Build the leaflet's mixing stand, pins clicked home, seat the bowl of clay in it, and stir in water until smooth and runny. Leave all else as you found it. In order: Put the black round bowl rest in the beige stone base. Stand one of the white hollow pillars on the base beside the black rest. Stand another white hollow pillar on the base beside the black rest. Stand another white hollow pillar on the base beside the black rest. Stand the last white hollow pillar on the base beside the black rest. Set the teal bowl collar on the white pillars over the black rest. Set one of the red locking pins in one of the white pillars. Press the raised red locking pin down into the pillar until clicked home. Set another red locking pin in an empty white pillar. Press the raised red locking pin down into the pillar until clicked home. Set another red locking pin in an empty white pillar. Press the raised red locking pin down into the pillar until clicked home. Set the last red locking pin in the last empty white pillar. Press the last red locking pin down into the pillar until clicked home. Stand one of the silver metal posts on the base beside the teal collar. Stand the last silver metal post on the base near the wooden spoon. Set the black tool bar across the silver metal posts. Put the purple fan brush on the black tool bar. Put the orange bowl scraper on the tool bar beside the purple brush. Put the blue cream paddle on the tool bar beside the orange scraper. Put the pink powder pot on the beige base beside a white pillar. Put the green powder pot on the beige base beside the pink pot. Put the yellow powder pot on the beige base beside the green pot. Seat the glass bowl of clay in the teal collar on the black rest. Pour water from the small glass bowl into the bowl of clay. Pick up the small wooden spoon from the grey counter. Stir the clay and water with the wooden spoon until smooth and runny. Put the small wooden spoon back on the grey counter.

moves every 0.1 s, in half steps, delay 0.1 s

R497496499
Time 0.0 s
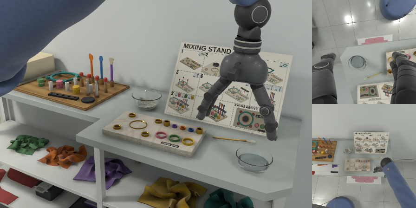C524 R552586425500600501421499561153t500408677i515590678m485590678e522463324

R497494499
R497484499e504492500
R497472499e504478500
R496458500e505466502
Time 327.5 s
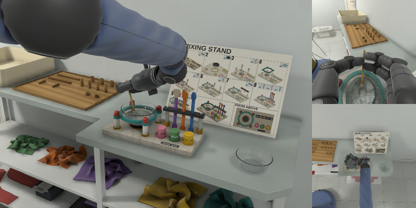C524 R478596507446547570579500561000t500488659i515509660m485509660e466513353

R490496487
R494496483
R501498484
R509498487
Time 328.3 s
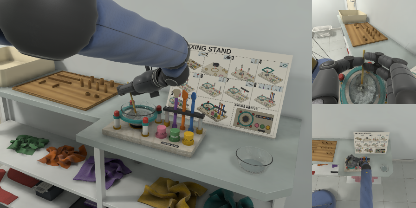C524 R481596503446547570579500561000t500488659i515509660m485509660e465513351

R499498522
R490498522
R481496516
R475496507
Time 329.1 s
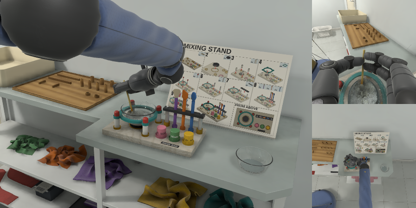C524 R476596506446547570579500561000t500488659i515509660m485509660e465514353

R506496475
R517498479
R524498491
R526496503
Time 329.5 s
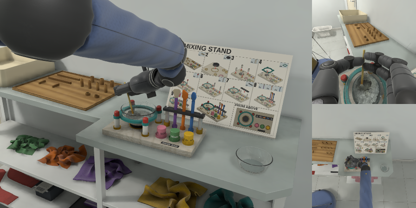C524 R479596501446547570579500561000t500488659i515509660m485509660e464513350

R521496517
R514496525
R501498530
R488496532
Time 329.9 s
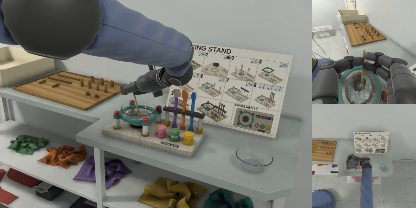C524 R483596505446547570579500561000t500488659i515509660m485509660e466514353

R473496523
R464496512
R463498495e494496487
R467496482
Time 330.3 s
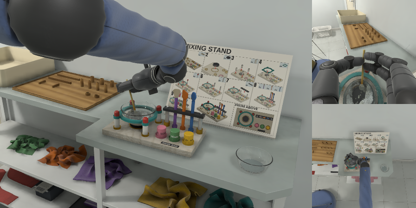C524 R477596509446547570579500561000t500488659i515509660m485509660e466514354

R479496470
R492498464
R510498464
R524498471
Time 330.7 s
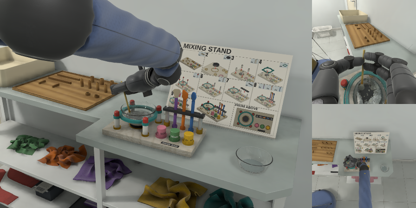C524 R476596502446547570579500561000t500488659i515509660m485509660e463513349

R534496488
R536496505
R531496523
R519496535
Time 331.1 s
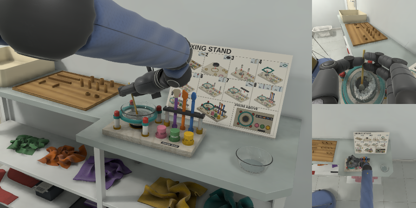C524 R482596501446547570579500561000t500488659i515509660m485509660e464513350

R502496541
R483498539
R467498529e503502512
R456496514
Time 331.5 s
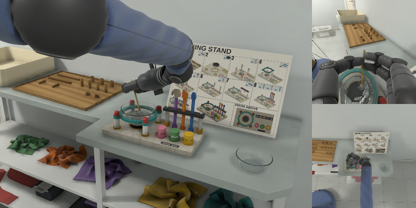C524 R482596509446547570579500561000t500488659i515509660m485509660e467514357

R454496495
R459496477
R473496462
R491496453
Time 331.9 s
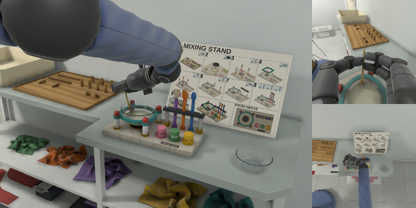C524 R474596506446547570579500561000t500488659i515509660m485509660e464514351

R512498455
R530498466
R542496487
R545496506
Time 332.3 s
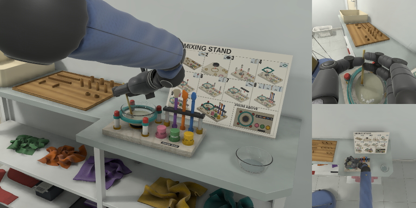C524 R479595499446547570579500561000t500488659i515509660m485509660e463513348

R535498528e519500542
R521496541e521500545
R507496530e514498531
R501494511e503500512
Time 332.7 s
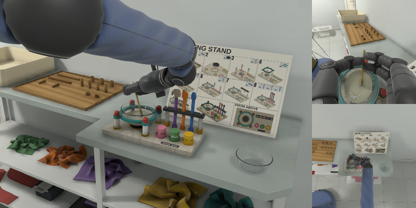C524 R485596505446547570579500561000t500488659i515509660m485509660e466513355

R497496499
hold
hold
hold
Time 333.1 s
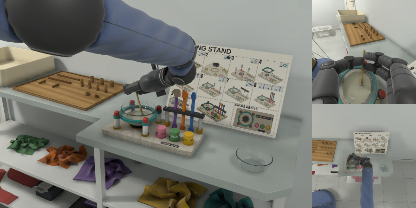C524 R485596505446547570579500561000t500488659i515509660m485509660e466513355

hold
hold
R489496518
R479496536
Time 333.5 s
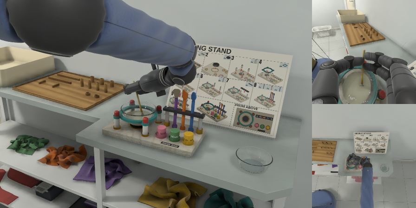C524 R485596505446547570579500561000t500488659i515509660m485509660e466513355

R462496537
R450496521
R447496491
R453496471
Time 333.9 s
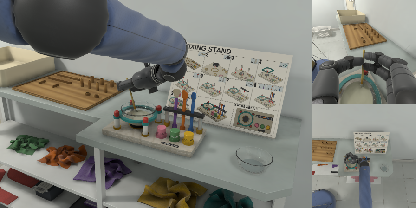C524 R477596511446547570579500561000t500488659i515509660m485509660e467515357

R470496454
R491496447
R517496450e485488474
R535496462
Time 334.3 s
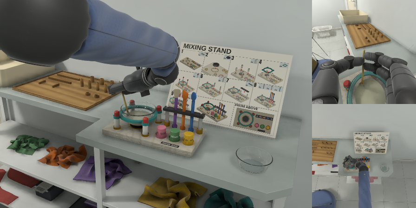C524 R474595500446547570579500561000t500488659i515509660m485509660e462513347

R550496485
R552496507
R543496531
R527496549
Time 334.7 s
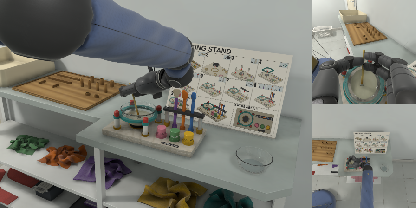C524 R484595499446547570579500561000t500488659i515509660m485509660e464513349

R500496557
R477496555e514506535
R454496539e504506514
R442496518e500504496
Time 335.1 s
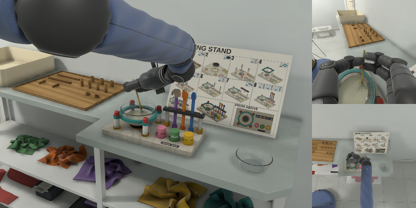C524 R482595511446547570579500561000t500488659i515509660m485509660e468514358

R440496490
R447494467
R465496448
R490496441
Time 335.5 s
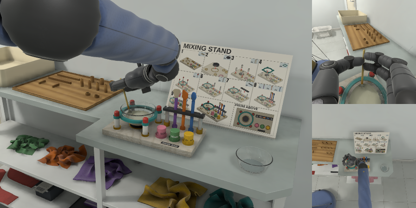C524 R472595506446547570579500561000t500488659i515509660m485509660e464514350

R518496445
R540496457
R556494483
R561494507e520494537
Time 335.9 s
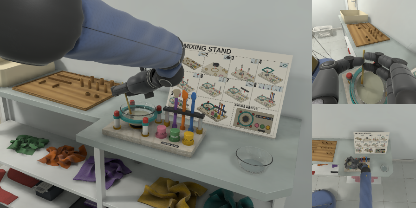C524 R479594497446547570579500561000t500488659i515509660m485509660e462513346

R550494536
R530496554
R502496565
R476496562
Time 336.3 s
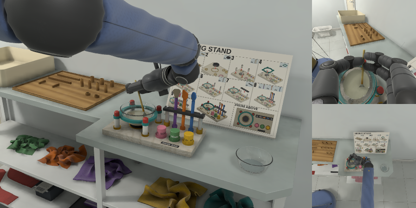C524 R487594507446547570579500561000t500488659i515509660m485509660e467514357

R450494543
R435494522
R431494490e485500467
R441494464e481492454
